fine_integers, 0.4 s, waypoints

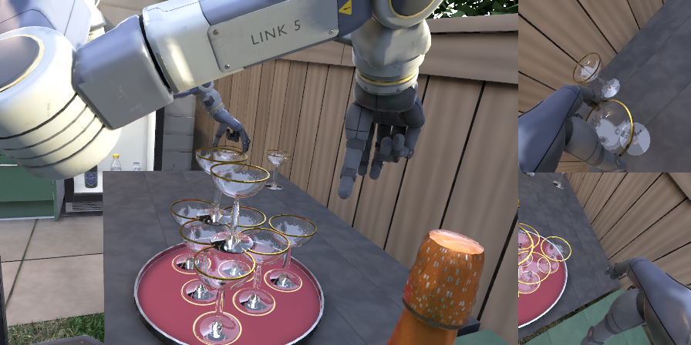R 440 -449 1016, 0 0 -100, 80 61 0, 96, tips 15 -12 123, 24 106 124, 6 106 125, -10 40 66, -22 39 59. L 545 320 840, 0 0 -100, -97 24 0, 86, tips 15 4 125, 24 -97 125, 6 -96 125, -10 -40 64, -21 -39 58. Base. Camera 137 -791 1141, 41 86 -30, 91 -39 13
44036,-44912,101561,-13946,-28150,-40,9600,1530,-1201,12277,2386,10579,12429,649,10583,12539,-951,3993,6618,-2165,3941,5910,54513,32042,84042,-19310,24737,46,8553,1479,414,12491,2384,-9677,12544,643,-9601,12533,-954,-4045,6431,-2102,-3928,5811,0,0,0

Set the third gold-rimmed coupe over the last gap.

44030,-44904,101549,-13945,-28148,-44,9600,1536,-1182,12282,2383,10604,12421,644,10582,12536,-953,3985,6618,-2134,3945,5835,54025,29791,87043,-18410,25438,75,7053,1500,-966,12719,2284,-8777,12644,643,-8801,12533,-954,-4044,6131,-2002,-3928,5511,-23,-3,0
